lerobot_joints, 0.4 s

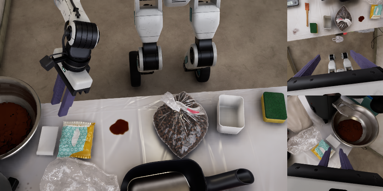R joints 66 35 -44 64 31 -101 72, 630 -442 121, 20 -39 -90, -88 -47 0, 35. L joints 130 10 -102 74 -51 97 -118, 440 19 358, 0 0 -100, 0 -100 0, 128. Torso joints 305. Camera 1117 -248 958, -51 5 -86, 8 100 0
{"right_j1.pos": 65.5, "right_j2.pos": 34.7, "right_j3.pos": -43.7, "right_j4.pos": 64.3, "right_j5.pos": 30.9, "right_j6.pos": -100.7, "right_j7.pos": 71.8, "right_grip.pos": 27, "left_j1.pos": 130.0, "left_j2.pos": 9.6, "left_j3.pos": -101.7, "left_j4.pos": 73.7, "left_j5.pos": -51.2, "left_j6.pos": 97.4, "left_j7.pos": -117.5, "left_grip.pos": 100, "t1.pos": 305.3}

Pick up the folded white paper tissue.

{"right_j1.pos": 65.9, "right_j2.pos": 31.0, "right_j3.pos": -44.8, "right_j4.pos": 49.8, "right_j5.pos": 28.2, "right_j6.pos": -88.8, "right_j7.pos": 68.0, "right_grip.pos": 27, "left_j1.pos": 130.0, "left_j2.pos": 9.6, "left_j3.pos": -101.7, "left_j4.pos": 73.7, "left_j5.pos": -51.2, "left_j6.pos": 97.4, "left_j7.pos": -117.5, "left_grip.pos": 100, "t1.pos": 305.3}
